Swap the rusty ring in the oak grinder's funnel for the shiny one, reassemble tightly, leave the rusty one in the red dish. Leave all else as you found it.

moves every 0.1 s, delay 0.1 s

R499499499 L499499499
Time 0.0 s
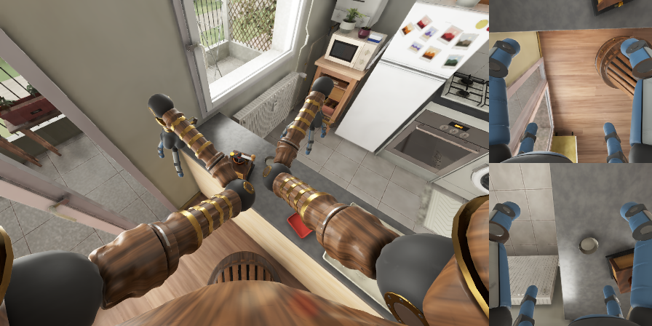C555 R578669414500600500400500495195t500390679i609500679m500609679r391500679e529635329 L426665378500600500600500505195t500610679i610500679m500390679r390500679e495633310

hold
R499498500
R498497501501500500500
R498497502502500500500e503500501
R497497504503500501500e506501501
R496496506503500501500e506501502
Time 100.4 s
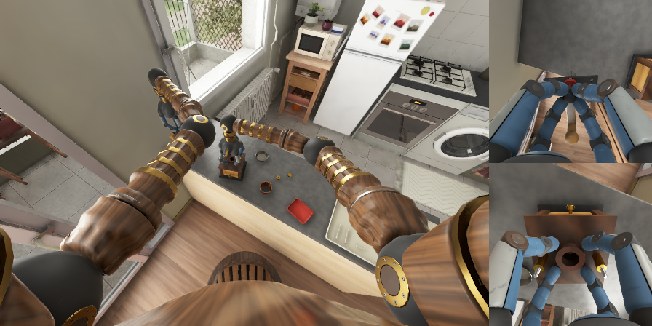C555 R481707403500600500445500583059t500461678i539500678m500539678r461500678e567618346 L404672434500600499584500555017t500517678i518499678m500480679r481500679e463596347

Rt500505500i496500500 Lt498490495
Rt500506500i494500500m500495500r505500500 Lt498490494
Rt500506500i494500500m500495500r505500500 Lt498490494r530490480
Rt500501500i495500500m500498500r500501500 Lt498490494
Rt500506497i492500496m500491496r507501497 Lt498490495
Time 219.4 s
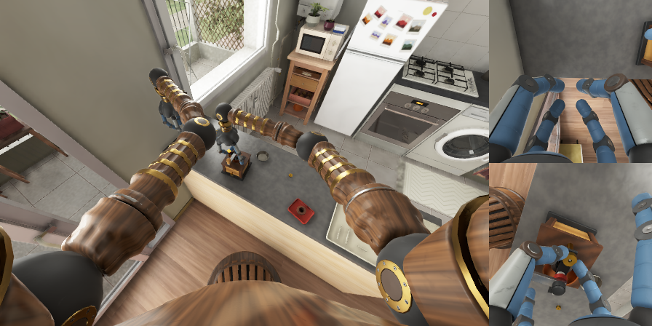C555 R476698411500600500581500559016t500482677i623500674m499517678r384500677e559616347 L406672435500600500596500526034t500527678i527500678m500473679r473500679e463598346

R500498498500513500500
Ri498500501m498467477
Ri497500501
hold
Rt500513492i498500501m498479487
Rt500502499i502500499m500496498
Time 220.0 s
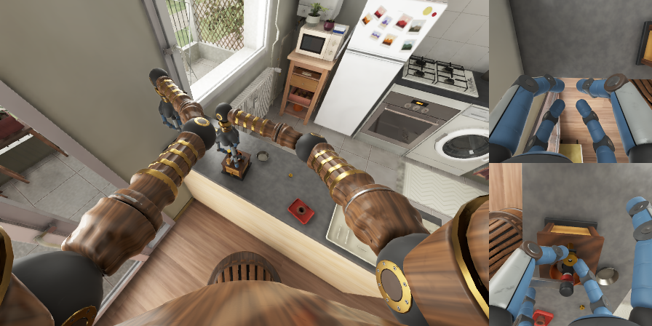C555 R476698411500600500590500544017t500482678i616500677m502518678r385500677e559615347 L406672435500600500596500526034t500527678i527500678m500473679r473500679e463598346

Rt500499500i503500499m500501500
Rt500499500m501501500
Rt500498499m501501499
Rm501501499
Rt500498500
Rt500500501
R501499498500492500500e496494503
R501499498500473500500t500501500
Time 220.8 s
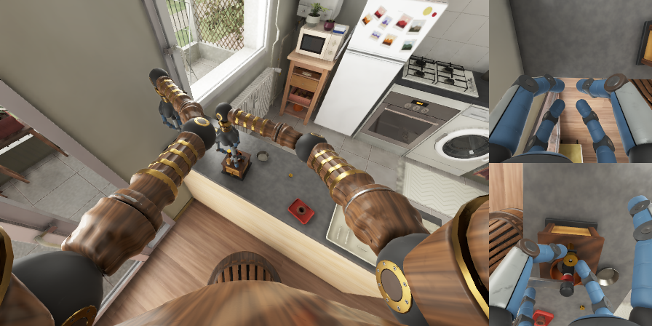C555 R476698411500600500590500544024t500478678i619500676m502522678r385500677e559615347 L406672435500600500596500526034t500527678i527500678m500473679r473500679e463598346

R501499499500458500500e497487506
R501499499500452500500
R501498499500454501500
R500499498500470501500e496493504
Rt500499500i506500497m499501500r493500497
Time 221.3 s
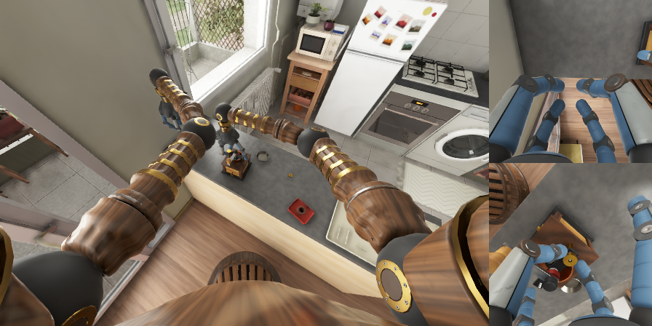C555 R476698411500600500533500594023t500479678i619500676m502522678r385500677e560610350 L406672435500600500596500526034t500527678i527500678m500473679r473500679e463598346

R501498499500499500500t500498500i515500491m499502500r483500491
R501499498r484500491
Rt500499501i514500490m499501501r485500490
Rt500499501i512500491m499501501r487500490
Rt500503501i512500490m499496501r486500489
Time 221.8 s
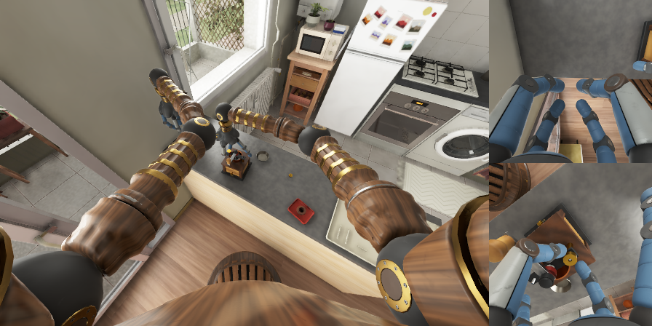C555 R476698411500600500529500596027t500477678i634500667m501524678r368500668e560609350 L406672435500600500596500526034t500527678i527500678m500473679r473500679e463598346

Rt500504500m499495500
Rt500505500m499494500r495500496
Rt500505500i502500499m500494500
Rt500503498m500494497
Rt500512492i496500504m500481488r505500504
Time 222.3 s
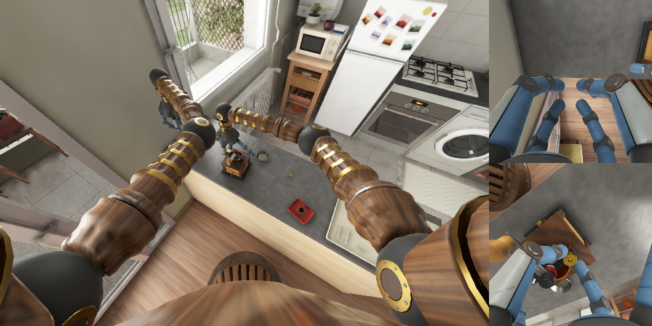C555 R476698411500600500529500596020t500481680i646500657m500520680r354500657e560609350 L406672435500600500596500526034t500527678i527500678m500473679r473500679e463598346

Rt500521486i493500506m500469478r507500506
Rt500524484i492500507m499466475r508500506
R500498498500505500500t500523485i492500506r508500506
R501498498500516500500i492500506m500467477r508500506
R501498498500524500500i492500506r508500505
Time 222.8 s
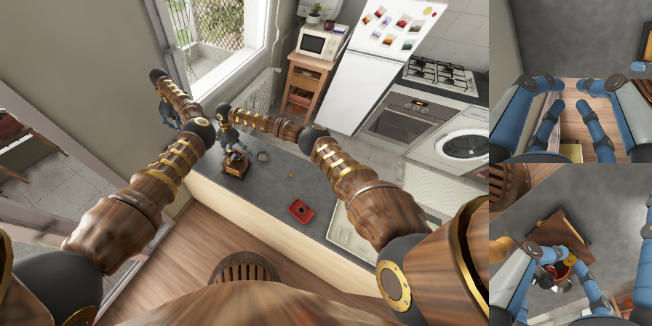C555 R476698411500600500532500595016t500482678i639500664m500518678r363500664e560610350 L406672435500600500596500526034t500527678i527500678m500473679r473500679e463598346

R501498498500527500500i492500505r508500505
R500498498500527500500i492500505r508500505
R500498498500527500500r508500505e494501499
R500498498500527500500i494500503r509500505
R500498498500526500500i494500503r508500504
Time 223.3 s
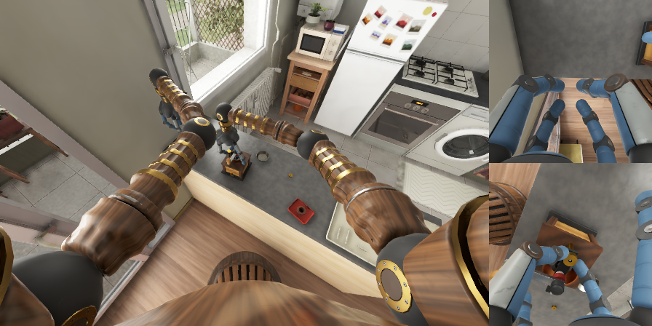C555 R476698411500600499573501568016t500482678i627500672m501518678r375500672e560613349 L406672435500600500596500526034t500527678i527500678m500473679r473500679e463598346

R500498498500521500500
R500498498500511500500i495500503r504500502
Ri495500502m497466476r503500501
hold
hold
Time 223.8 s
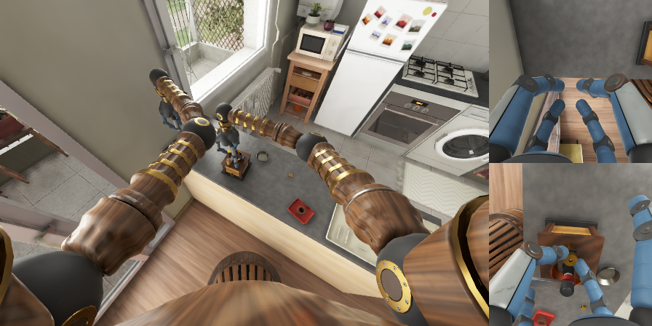C555 R476698411500600499590500543016t500482678i618500676m503518678r384500677e559615348 L406672435500600500596500526034t500527678i527500678m500473679r473500679e463598346

Rt500513493m497480488
Rt500501499i502500500m500498499r499500500
Rt500499500m500501500
Rt500498500i501500500m501501500
Rm501501499
Rt500498500m501501499
Rm500501499
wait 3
R501499499501491500500
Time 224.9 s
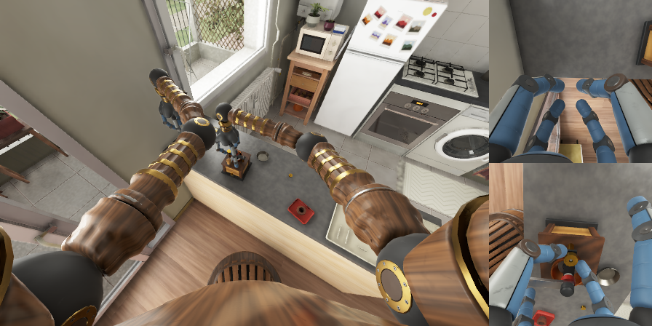C555 R476698411500600499590501543024t500478678i618500677m503522678r384500677e559615348 L406672435500600500596500526034t500527678i527500678m500473679r473500679e463598346

R501499499501473500500i505500497m500501500r495500497e497492505
R501499499500459500500t500499500i515500491m499502500r483500491
R501498499500455500500t500498500i516500490r481500489
R501499499500455500500t500498501i516500489m498501501r482500488e496489505
R501499498500455500500i514500490r487500490
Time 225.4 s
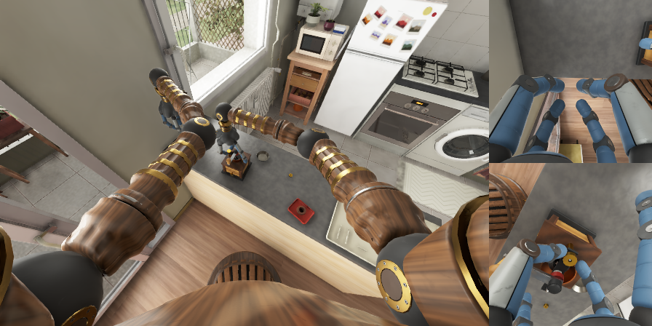C555 R476697411500600500555500583026t500478678i630500670m502524678r370500670e560612349 L406672435500600500596500526034t500527678i527500678m500473679r473500679e463598346

R501498499500455500500i511500492r490500492
R500499498500455500500e494491504
R500499498500463500500i502500498r497500497
R501498499500482500500r498500498
R501499499500496500500i502500498
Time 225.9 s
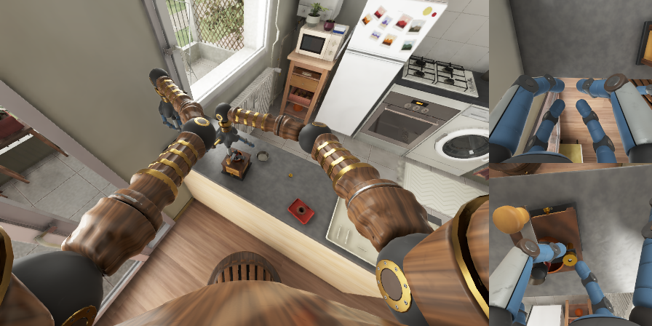C555 R476698411500600500477500597028t500476679i644500659m500524679r356500659e560607352 L406672435500600500596500526034t500527678i527500678m500473679r473500679e463598346

Ri504500496
hold
Rt500505500i503500497m500494500
hold
Rt500506500m500494500
Rt500500499
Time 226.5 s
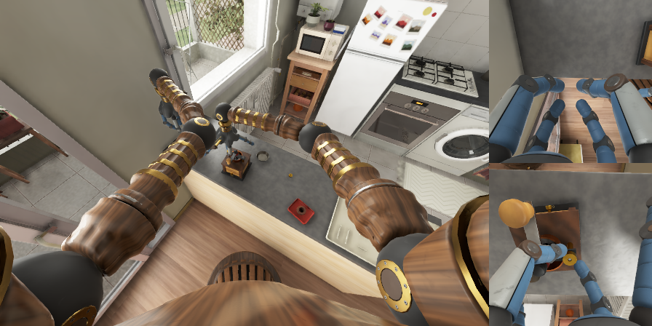C555 R476698411500600500473500596022t500479680i643500661m500521680r354500657e560607352 L406672435500600500596500526034t500527678i527500678m500473679r473500679e463598346

Rt500513492i502500498m500481489r502500502
Rt500526483i499500501m500464474r505500505
Rt500536474i495500504m499452458r508500506
Ri493500505m498454460r508500506
R502498499500506500500i492500506r508500506
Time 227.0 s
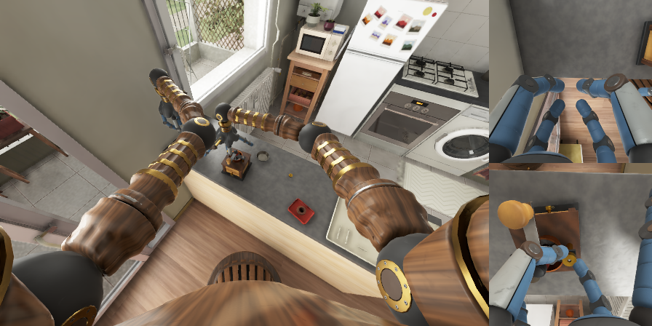C555 R476698411500600500473500596015t500482678i637500665m501517678r362500664e560607351 L406672435500600500596500526034t500527678i527500678m500473679r473500679e464598346

R502498499500518500500t500533476i492500506r508500505
R502498499500527500500i492500505r508500505
R503498499500530500500t500532477i495500503r508500505e494502500
R503498499500531500500t500531477r508500505
R503498499500531500500i496500502m494455461r508500505
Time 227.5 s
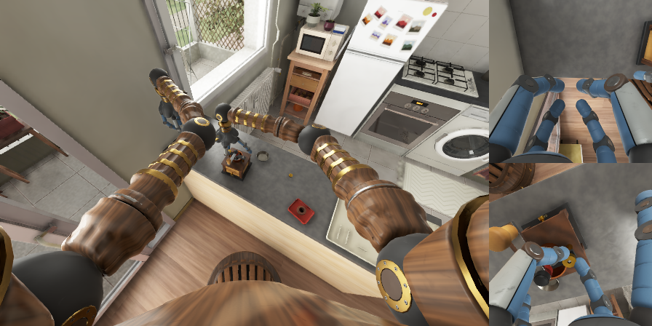C555 R476698411500600500514500599013t500484677i627500672m505516678r372500671e560609351 L406672435500600500596500526034t500527678i527500678m500473679r473500679e464598346

R503498499500531500500i495500503m491456461r509500504
R502498499500531500500i495500503m488457462r508500504e493503499
R503497499500530500500t501530478i496500502r506500503
R503497499500530500500t501529478m485458463
R503497498500531500500t501529478m485458464
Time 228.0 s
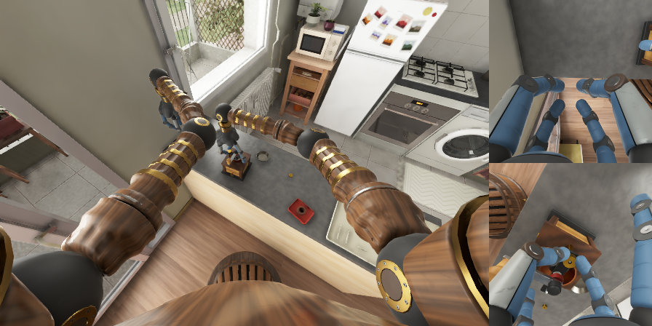C555 R476698411500600500570500571010t500485677i621500675m509514676r384500677e560613348 L406672435500600500596500526034t500527678i527500678m500473679r473500679e464598346

R503497498500531500500t501529478i498500501m484458464e494503499
R503497498500525500500t502529478i497500501
R503497497500513499500t502529478m483458463
Rt502529478i498500501
R503497497500501500500t502529478i498500501m482458463
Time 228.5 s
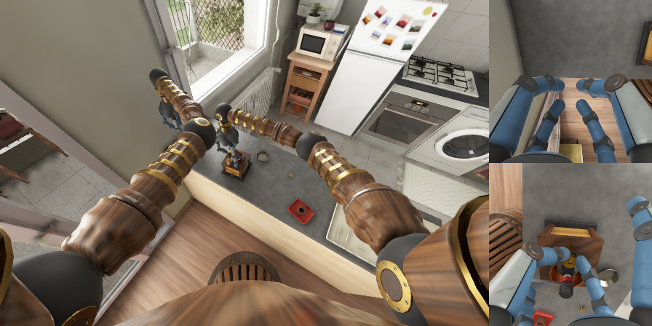C555 R476698411500600500590500543009t500485676i618500676m509514676r385500677e559614347 L406672435500600500596500526034t500527678i527500678m500473679r473500679e464598346

Rt503529478
Rt502517489i499500500m493472480
Rt500502499i501500499m499497499
Rt500499500m500501500
Rt500499500m499502500
